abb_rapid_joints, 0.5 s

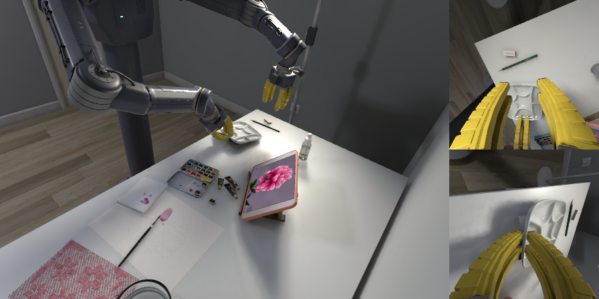R joints 64 32 -101 101 63 -44 -61, 554 -26 33, 25 51 -83, 36 74 57, 2. L joints 76 20 -88 67 117 -110 -33, 676 144 142, -13 6 -99, 89 -43 -14, 51. Camera 925 -829 637, -34 72 -61, 88 47 6
T_ROB_R: MoveAbsJ [63.9,32.5,-101.2,101.1,62.7,-43.6,-60.6], vmax, fine, tool0;
T_ROB_R: g_MoveTo 2.2;
T_ROB_L: MoveAbsJ [75.6,20.1,-87.5,67.4,116.7,-109.5,-33.0], vmax, fine, tool0;
T_ROB_L: g_MoveTo 50.7;

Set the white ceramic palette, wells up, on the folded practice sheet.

T_ROB_R: MoveAbsJ [70.1,24.9,-107.5,96.1,77.0,-58.0,-56.5], vmax, fine, tool0;
T_ROB_R: g_MoveTo 0.0;
T_ROB_L: g_MoveTo 50.1;
